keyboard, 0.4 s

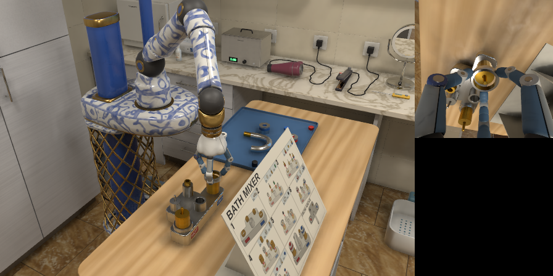R 4 704 950, 1 100 1, 78 0 -63, 49, tips 0 -31 146, 29 17 146, -29 17 146. Base. Camera 810, -1 52 86, 100 2 0

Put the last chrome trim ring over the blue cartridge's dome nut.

> f10 x15
